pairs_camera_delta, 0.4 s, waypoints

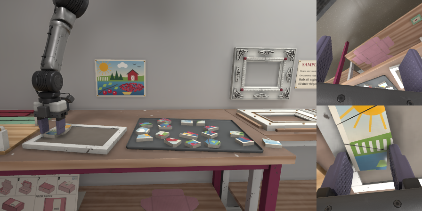R -379 86 765, -1 98 21, 99 4 -12, 52. L -257 -45 266, -1 98 21, -70 -16 70, 94. Base. Camera 292, 1 -98 -21

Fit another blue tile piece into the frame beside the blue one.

R: position x=+33 y=-19 z=-2 rotation rx=+0.0 ry=-0.7 rz=-0.2 grip=+5 | base forward=+0 left=+0 turn_left=+0.0
